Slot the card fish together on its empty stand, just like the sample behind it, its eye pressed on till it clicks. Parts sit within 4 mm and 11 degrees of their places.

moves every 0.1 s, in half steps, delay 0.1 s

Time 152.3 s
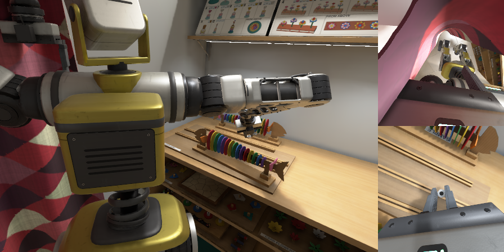C523 R575605478530578554594465499019e587530391 L400526387500600501598500522110e357481331

R398454490475438439500
R399456488472440438500
R401460489469440440500e475538576
R401468489469442440500
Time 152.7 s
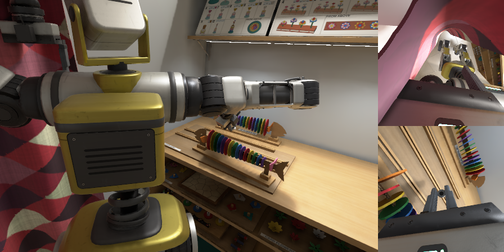C523 R552594476538573557558433547019e585536400 L400526387500600501598500522110e357481331

R401474489468442437500
R399490486465444438500
R401500489463446438500e415526607
R409518489462448437500e405500604
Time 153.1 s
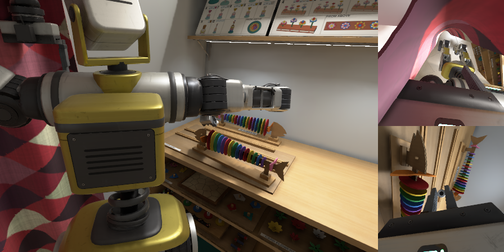C523 R530589473545568558498436577019e574544421 L400526387500600501598500522110e357481331

R423534492462448437500e401480592
R446550493460450441500e406462575
R468562496461456445500e416458559
R488568498471468459500e433482537
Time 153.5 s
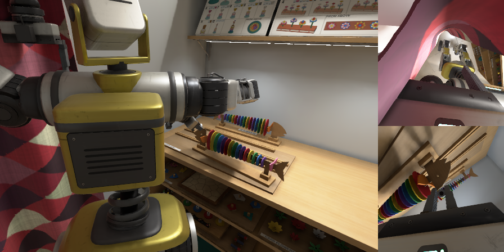C523 R513596471553561559444474578019e553541441 L400526387500600501598500522110e357481331

R500566500481482475500e458504520
R510544508489492488500e486508506
R515516513
R515502513
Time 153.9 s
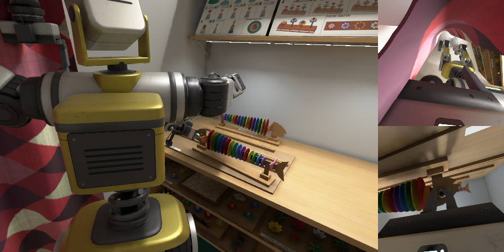C523 R512608472557557559428500570019e543539446 L400526387500600501598500522110e357481331

R510500508
R505500504
R501498503
hold
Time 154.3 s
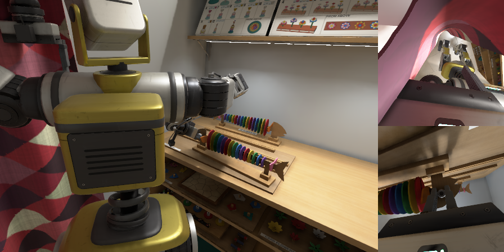C523 R515609474557558558428500570019e545539445 L400526387500600501598500522110e357482331

hold
hold
R501500503
R503500503
R504500506
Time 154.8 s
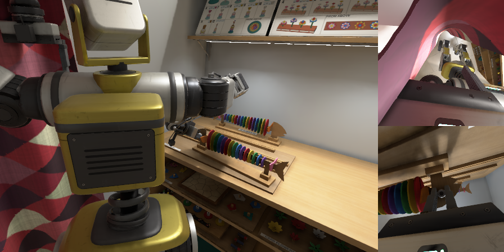C523 R515608474557558558428500570019e545539445 L400526387500600501598500522110e357482331

R506500506
R506500506
R504498506
R503498505
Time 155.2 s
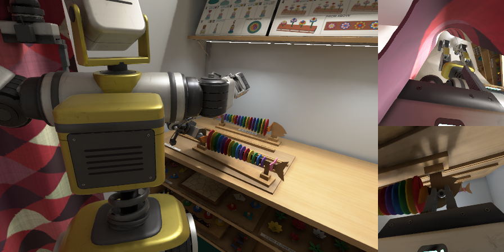C523 R516608475557558558428500570019e546538445 L400526387500600501598500522110e357482331

R501500503
hold
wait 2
R500500500500498500510
R500500500500498500508
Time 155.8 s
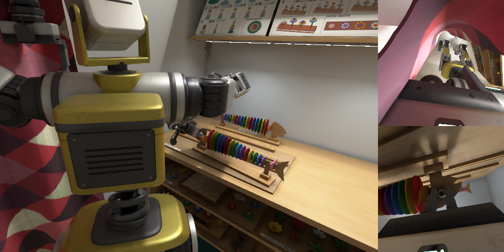C523 R517608476557558558428500570019e546538445 L400526387500600501598500522110e357482331

hold
hold
hold
hold
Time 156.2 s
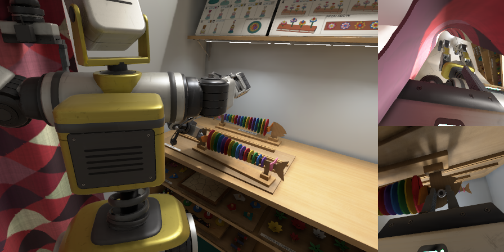C523 R517608476557558559428500569027e546538445 L400526387500600501598500522110e357482331

R497494497
R492484491
R492462491500504506500
R495434496503510516500
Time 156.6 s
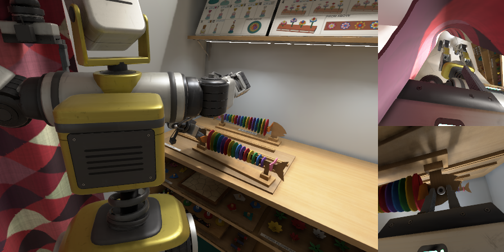C523 R516606475556558559428500569027e546537445 L400526387500600501598500522110e357482331

R499428497505522531500
R501444498505536550500
R502462501503548562500
R505476504501554563500
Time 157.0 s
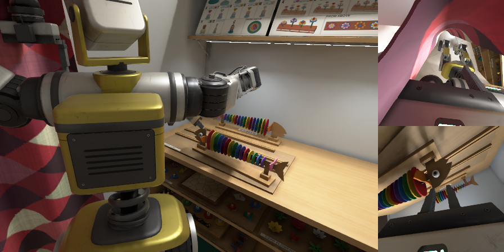C523 R515592474549572550447479582027e555531440 L400526387500600501598500522110e357482331

R506488506499560563500
R504498506495564559500
R504502506491568554500
R505506504486570550500
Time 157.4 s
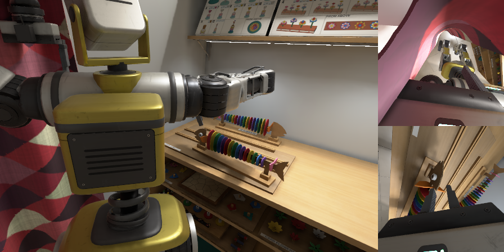C523 R516590475529591529503469595027e565531431 L400526387500600501598500522110e357482331

R505512504483570545500e517500480
R505514504479570539500
R503514503479558531500
R501516503485540520500
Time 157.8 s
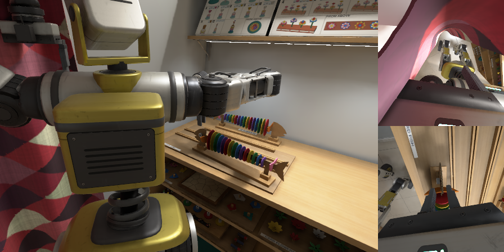C523 R517592476506600506558491581027e569532428 L400526387500600501598500522110e356481331

R501516503492522510500
R502514501497508503500
R500510500
hold
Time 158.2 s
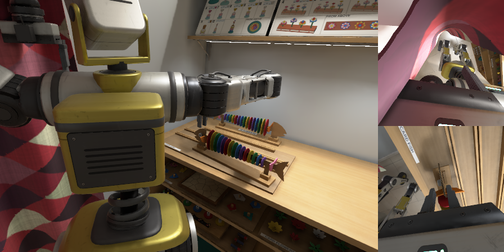C523 R518595477500600500570500572027e570534427 L400526387500600501598500522110e356481331

hold
hold
R498514499
R498532499
R498546499
